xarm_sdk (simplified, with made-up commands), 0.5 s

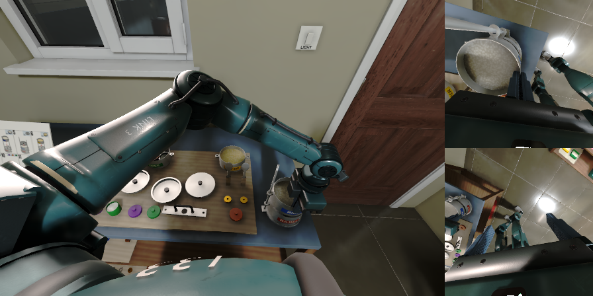R 281 -381 380, 0 1 -100, -48 -88 -1, 110. L 438 -67 121, 0 0 -100, -93 -36 0, 4. Base. Head 23 43. Camera 106 32 614, 67 29 -68, 39 -92 0
right.set_servo_cartesian([281.0, -380.6, 379.5, -179.7, 0.3, -28.7])
right.set_gripper_position(850)
left.set_servo_cartesian([437.9, -67.4, 121.3, -179.8, 0.1, -68.8])
left.set_gripper_position(27)
base.move(0.0, 0.0, 0.0)
head.move(23.0, 42.9)

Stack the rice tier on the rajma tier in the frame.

right.set_servo_cartesian([280.6, -380.6, 379.7, -179.7, 0.3, -28.7])
left.set_servo_cartesian([438.0, -68.0, 113.1, -179.4, 0.0, -68.8])
left.set_gripper_position(2)
head.move(22.8, 42.9)
